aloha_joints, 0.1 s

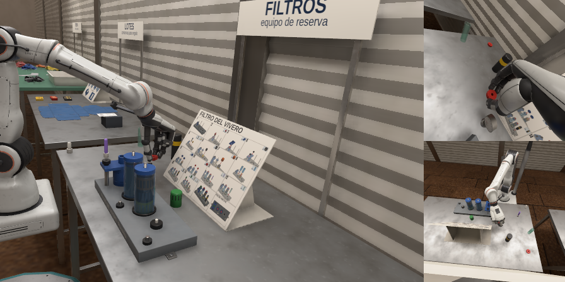R joints 22 -4 118 25 58 -92, 541 -66 71, 1 0 -100, 85 52 1, 25, tips 22 43 176, 34 89 178, 9 89 177, -14 58 81, -31 59 74. Torso joints 378. Base. Camera 83 -1154 507, 53 79 -29, 84 -53 9
[0.392, -0.066, 2.058, 0.441, 1.004, -1.607, 0.18, 0.022, 0.043, 0.176, 0.034, 0.089, 0.178, 0.009, 0.089, 0.177, -0.014, 0.058, 0.081, -0.031, 0.059, 0.074, 0.378, 0.000, 0.000, 0.000]

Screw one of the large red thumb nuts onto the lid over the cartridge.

[0.466, -0.087, 1.974, 0.345, 1.197, -1.686, 0.07, 0.023, 0.053, 0.174, 0.033, 0.083, 0.177, 0.009, 0.085, 0.176, -0.014, 0.060, 0.080, -0.030, 0.059, 0.072, 0.378, 0.000, 0.000, 0.000]
